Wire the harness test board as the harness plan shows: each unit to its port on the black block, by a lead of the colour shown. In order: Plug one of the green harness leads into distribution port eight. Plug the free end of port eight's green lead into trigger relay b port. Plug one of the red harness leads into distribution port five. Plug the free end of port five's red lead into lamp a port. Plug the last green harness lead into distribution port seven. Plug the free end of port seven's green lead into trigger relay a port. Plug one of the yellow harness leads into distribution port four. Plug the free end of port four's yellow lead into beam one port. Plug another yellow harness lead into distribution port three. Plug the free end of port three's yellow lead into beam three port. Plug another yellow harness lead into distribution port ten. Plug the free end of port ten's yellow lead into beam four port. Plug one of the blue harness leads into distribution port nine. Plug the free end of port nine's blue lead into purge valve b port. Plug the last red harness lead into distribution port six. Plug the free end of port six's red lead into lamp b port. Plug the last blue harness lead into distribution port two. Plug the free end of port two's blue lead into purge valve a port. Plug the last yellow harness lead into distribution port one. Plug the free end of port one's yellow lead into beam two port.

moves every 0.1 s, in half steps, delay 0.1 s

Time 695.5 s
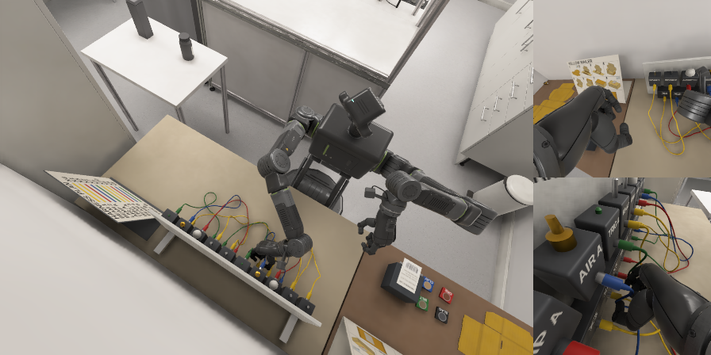C564 R513768283480586454417510555011t517528606i517566608m506543574r490540566l479539559e523707364 L591701296473596497494501600013t517472606i517434608m507456574r490460566l479461559e677680313

R493520496
Rt500498502
hold
hold
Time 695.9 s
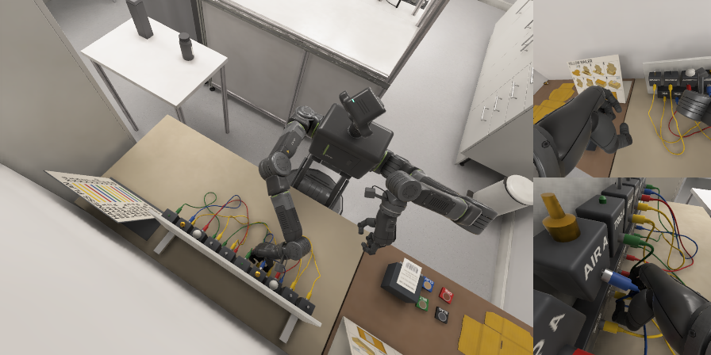C564 R512770283479586453418510556011t518529606i517566608m506543574r490540566l479539559e523708364 L591701296473596497494501600013t517472606i517434608m507456574r490460566l479461559e677680313

Rt500503501i501495500
Rt500504501
hold
Ri500495500
Rt499500502i500495500
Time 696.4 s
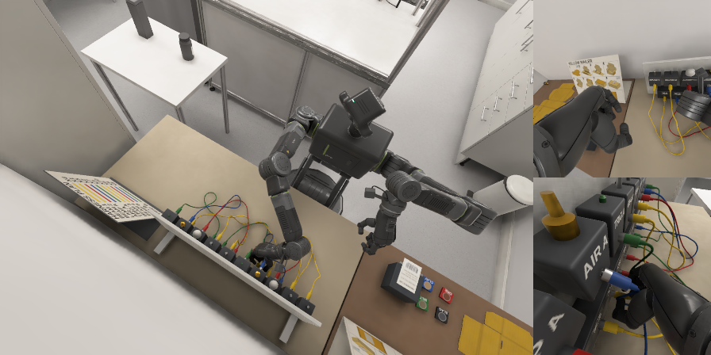C564 R512770282479586453418510556004t519534605i518562608m506543574r490540566l479539559e523708363 L591701296473596497494501600013t517472606i517434608m507456574r490460566l479461559e677680313

Rt499495502
Rt499499501i500497499
Rt500508498i502490495m500500498r500500498l500501498
Rt501516494i503485490m500500497r500500497l500500497
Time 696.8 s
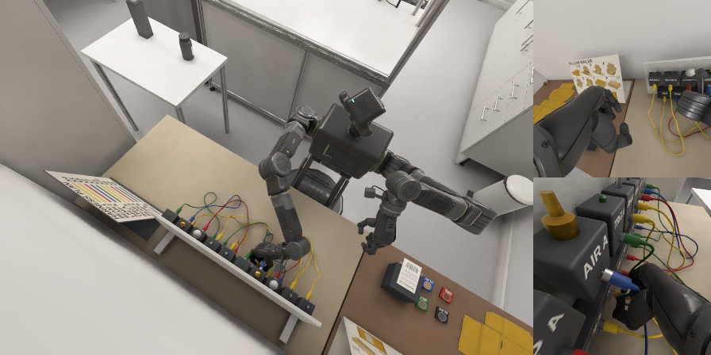C564 R512770282479586453417510556003t518533604i518558608m506543574r490540566l479539559e523708363 L591701296473596497494501600013t517472606i517434608m507456574r490460566l479461559e677680313

Rt501519492i504482488m500500497
Rt501518491i504480487m500500497r500500497l501500497
Rt501518491m500500497r500500497
Ri504480486m500500497l501501498
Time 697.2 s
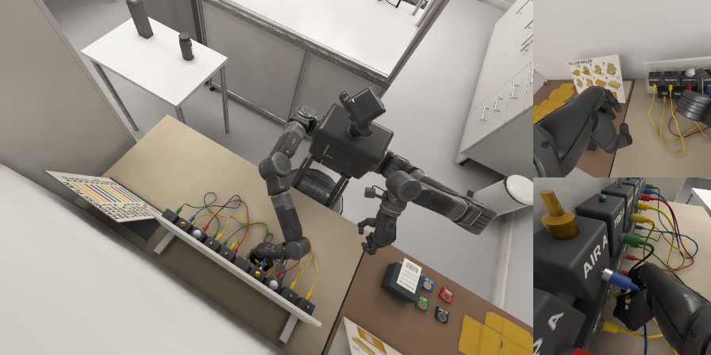C564 R512770282479586453417510556002t518534605i518559609m506544570r490540562l479539556e523708363 L591701296473596497494501600013t517472606i517434608m507456574r490460566l479461559e677680313

Rt502519491m500500497r500500497l500500498
hold
R498506499t502519490m500500497r499500497l500500498
R497506497e499516497
